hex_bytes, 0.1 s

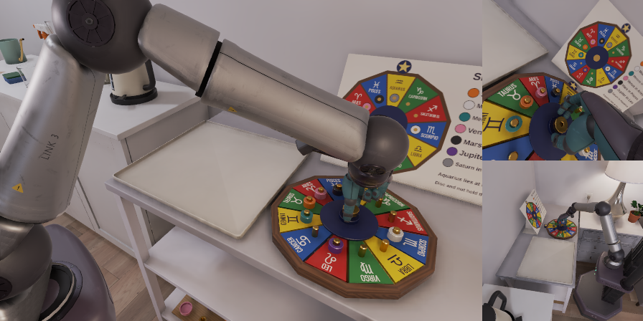R 212 403 429, -1 100 -2, 47 2 88, 37, tips 16 21 125, 24 73 126, 6 72 125, -10 40 66, -22 39 59. Base. Camera 462, -1 55 84, 100 3 0

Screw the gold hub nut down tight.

8047FE7F78108065769D3800800800800800800800800800800800800800800800800800800
